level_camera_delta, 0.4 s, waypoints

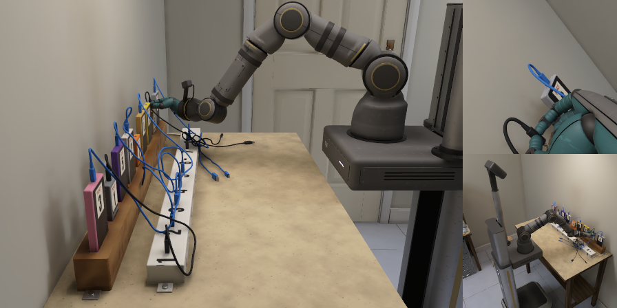R -241 280 1249, -100 6 -4, -4 7 100, 0, tips 15 31 90, 16 46 92, 6 38 53. Base. Camera 1243, 0 33 95, 100 -1 0

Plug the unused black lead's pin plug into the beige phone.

R501505500498499501500t504521486i505480483m500500500 B500500500
